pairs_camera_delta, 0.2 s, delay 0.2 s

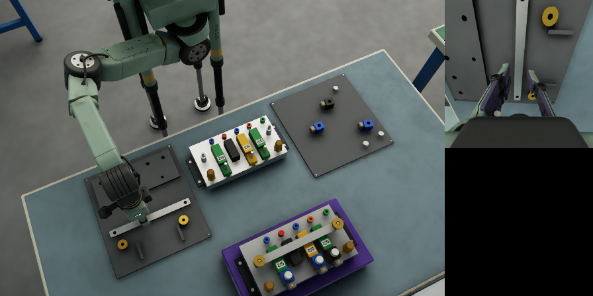R -222 184 1132, 3 44 90, 45 80 -40, 33. Base. Camera 1149, -2 -44 -90

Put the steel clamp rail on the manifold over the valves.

position x=-2 y=+9 z=+11 rotation rx=-0.4 ry=+0.8 rz=+2.0 | base forward=+0 left=+0 turn_left=+0.0
